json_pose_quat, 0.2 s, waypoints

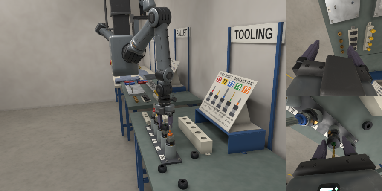R 158 -518 965, 0 -1 -100, 75 -67 0, 51. L 100 581 1108, 0 0 -100, 91 -41 0, 94. Base. Camera -149 -1667 1446, 16 96 -25, 98 -18 -5
{"right": {"position": [0.158, -0.518, 0.965], "rotation": [0.002, 0.913, 0.409, -0.001], "gripper": 0.051}, "left": {"position": [0.100, 0.581, 1.108], "rotation": [0.001, -0.841, -0.542, -0.002], "gripper": 0.094}, "base": [0.000, 0.000, 0.000]}

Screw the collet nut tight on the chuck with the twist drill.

{"right": {"rotation": [0.003, 0.792, 0.611, -0.001]}}
